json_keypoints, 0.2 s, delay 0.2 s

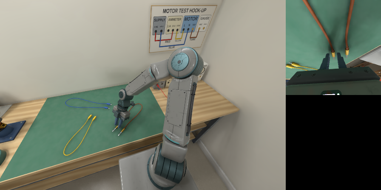R 357 194 26, -28 41 -87, -83 -56 1, 24. Base. Camera 2 127 609, 69 -21 -70, -29 -96 0
{"arm": {"points": [390.7, 145.2, 130.1, 374.8, 206.6, 25.9, 338.5, 182.0, 26.2]}, "base": [0.0, 0.0, 0.000]}

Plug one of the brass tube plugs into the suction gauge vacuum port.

{"arm": {"points": [387.4, 149.9, 114.6, 371.9, 211.3, 10.4, 335.6, 186.8, 10.5]}, "base": [-0.1, 0.0, 0.000]}
